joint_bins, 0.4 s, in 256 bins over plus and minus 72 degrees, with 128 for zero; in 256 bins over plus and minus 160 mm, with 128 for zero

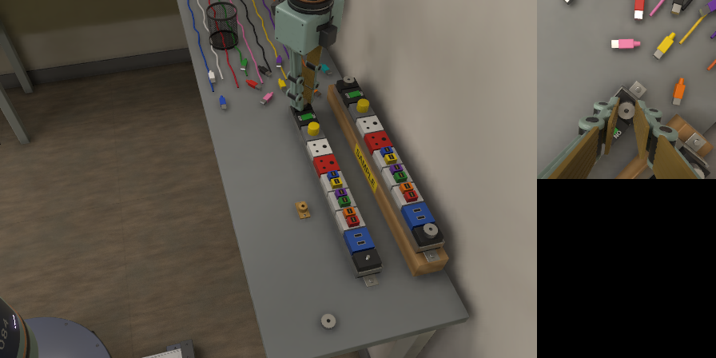R joints -23 45 88 0 47 81, 826 336 62, 0 0 -100, 84 54 0, 23. Torso joints 28. Base. Camera 532 -459 817, 16 60 -78, 97 -25 1

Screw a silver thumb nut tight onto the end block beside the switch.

128 128 128 127 128 189 20 128 128 128 128
